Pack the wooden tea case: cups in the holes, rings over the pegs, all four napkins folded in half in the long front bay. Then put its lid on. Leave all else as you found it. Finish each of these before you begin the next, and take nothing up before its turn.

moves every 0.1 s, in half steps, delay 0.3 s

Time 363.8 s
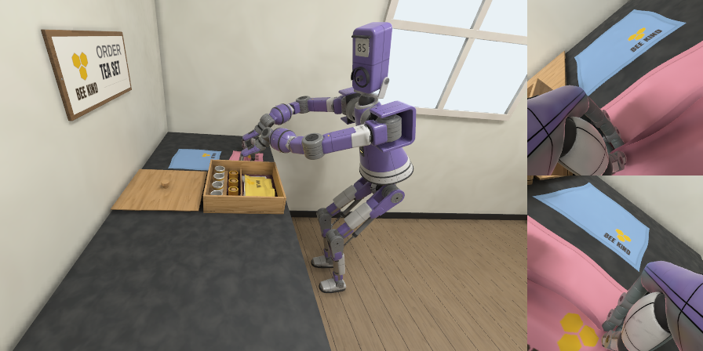C529 R487651603500600500400500492000t515537624i521550625m505547625r487547622e569581649 L489653557499600498600501508000t516458621i521443624m505444623r487445622e563593503

Li499508497
hold
Lt501491497r500501500
L502506500t501491497i500509497
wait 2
Lm500502499
R500496500t501515495i499490496 L502502502
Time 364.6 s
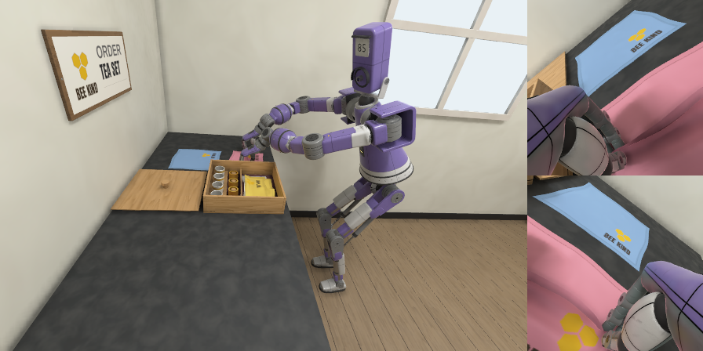C529 R487650603500600500400500492000t515537624i521550625m505547625r487547622e569581649 L489653557498600498600502508000t516458622i521443625m504445624r487447622e563593503

R498490500m500495498 L502494502
R498482500 L502484502m500502500
R498472500t501515495 L502472500
R498466500500498500500i498489496 L502464500502500498500r500501500
R496462500 L502458500
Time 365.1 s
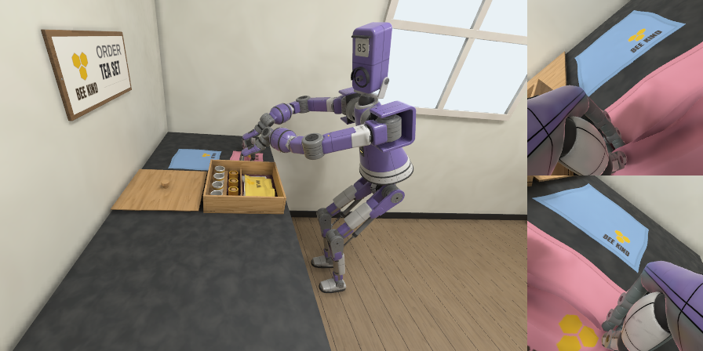C529 R487649603500600500400500492000t515537624i522550626m504547625r487547622e569581649 L489652558499600498600502508000t516458622i521444625m504445623r487447622e563593503

R498460500t501516494 L504456498502500498500
R500458500m500495497 L504456500
R500458500 L504454500
R502460500 L504456500e493474490
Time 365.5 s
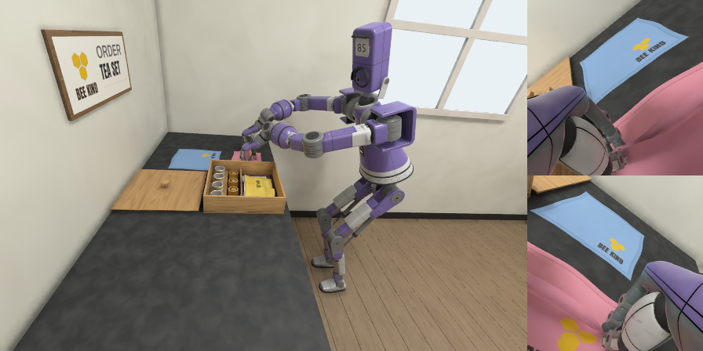C529 R486640603500600500400500491000t515537624i521549625m504547625r487547622e570578651 L490643558500600499600500508000t516458622i521444625m504446624r487448622e562589500

R502458500i499489496 L504456500e493472490
R504458500m501496498 L504456500
R504458498 L506456500
R506460498 L506458500
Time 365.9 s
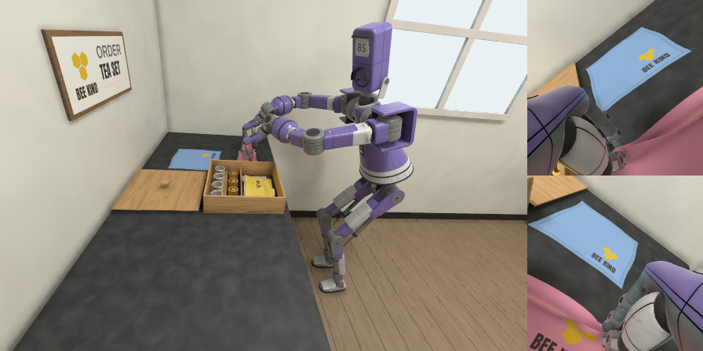C529 R487632603500600500400500491000t515537624i521549625m503546625r487547622e570575652 L491634558500600499600500508000t516458622i521444625m504446624r487448622e560586498

R506462500e504482506 L506458500
R508464500e504482506 L506460500
R508468500e504484506 L506466498
R506474500 L504472498
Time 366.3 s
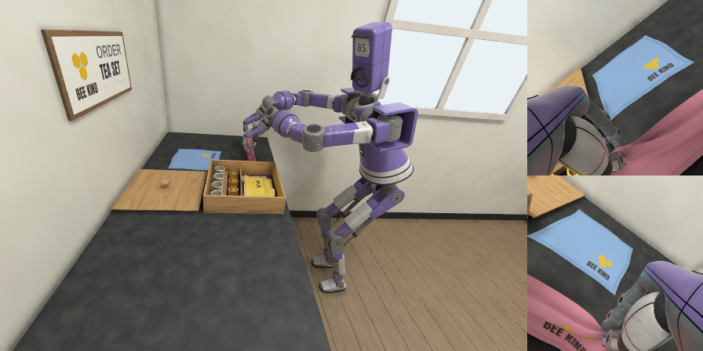C529 R488623603500600500400500491000t515537624i522549625m504546625r487547622e571572653 L492625558500600499600500508000t516458622i521444625m504446624r487448622e559581497

R504480500 L504478500
R504486500 L504482500
R502490500 L502490500
hold
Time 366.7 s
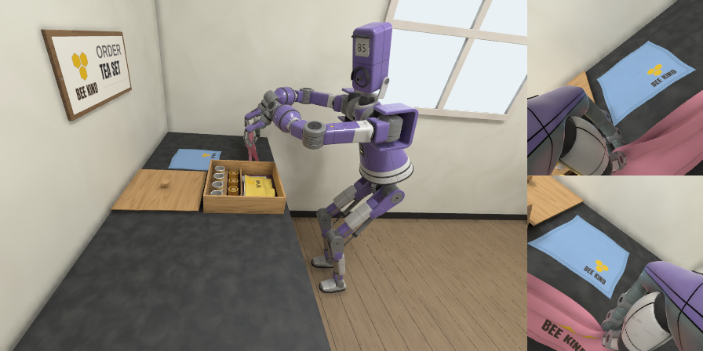C529 R489617603500600500400500491000t515537624i522549625m504546625r487547622e571569654 L493617557500600499600500508000t516458622i521444625m504446624r487448622e559578496

hold
hold
hold
hold
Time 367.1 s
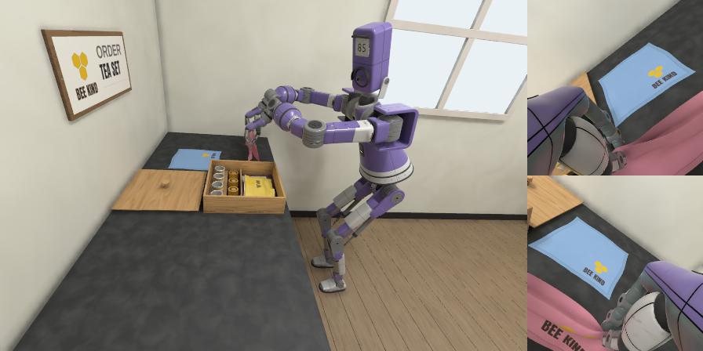C529 R490615603500600500400500491000t515537624i522549625m504546625r487547622e572568654 L494616557500600499600500508000t516458622i521444625m504446624r487448622e559577495

hold
hold
hold
hold
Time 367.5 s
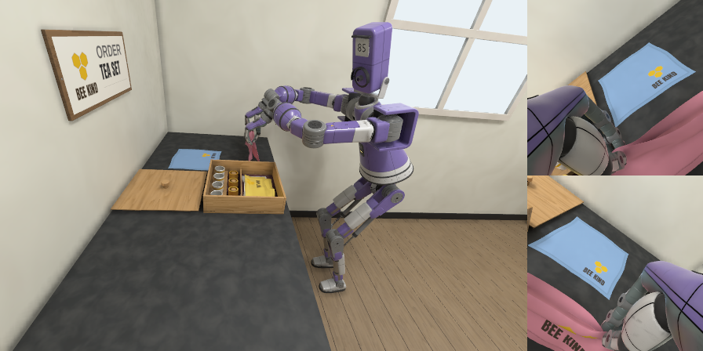C529 R490615603500600500400500491000t515537624i522549625m504546625r487547622e572568654 L494616557500600499600500508000t516458622i521444625m504446624r487448622e559577496

R506488498 L504486498
R512474497 L510472497
R518458493 L518458495502498500500
R523450489 L525450490e499474480
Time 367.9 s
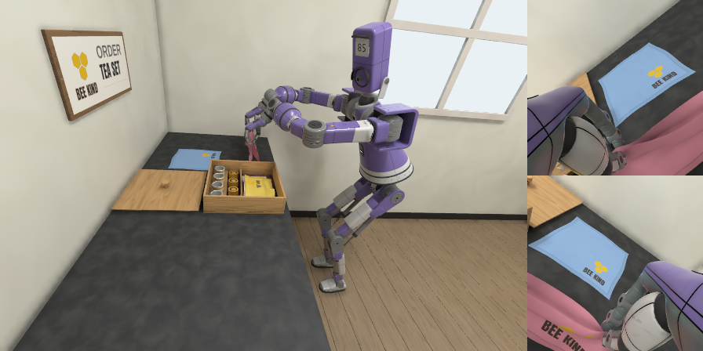C529 R490615603500600500400500491000t515537624i522549625m504546625r487547622e572568654 L494616557500600499600500508000t516458622i521444625m504446624r487448622e559577496

R535452478 L535448482
R546462467 L546456471
R553478457500498500500 L554476459500498500500
R555492448 L555492448
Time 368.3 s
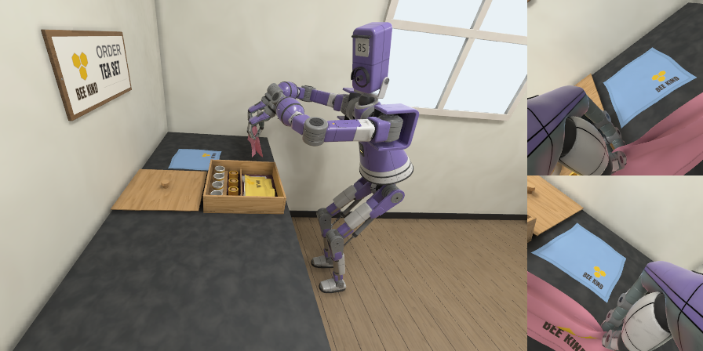C529 R494605601500600500400500491000t515537624i522549625m504546625r487547622e573565655 L498606556500600500600500509000t516458622i521444625m504446624r487448622e558573493

R551500443e489490491 L553500443
R548500439 L550500441
R546498437 L548502439e524504434
R546500435 L546502435e528502434
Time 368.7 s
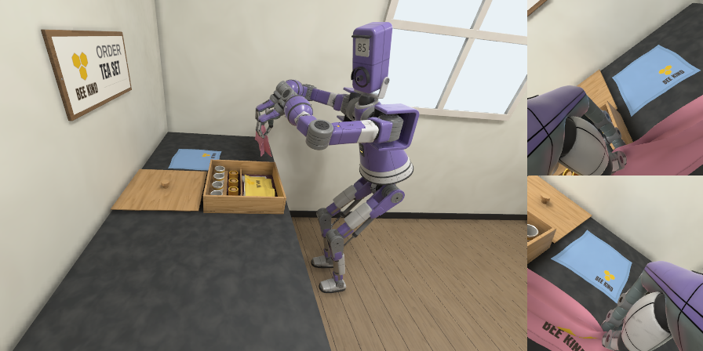C529 R506601591499600500400499491000t515537624i522549625m504546625r487547622e573564656 L510601546499600500600501510000t516458622i521444625m504446624r487448622e560572481

R544500433 L546500433500498498500e532502436
R540500433500498500500 L544500431
R538500434 L540500431
R538500432 L538502432
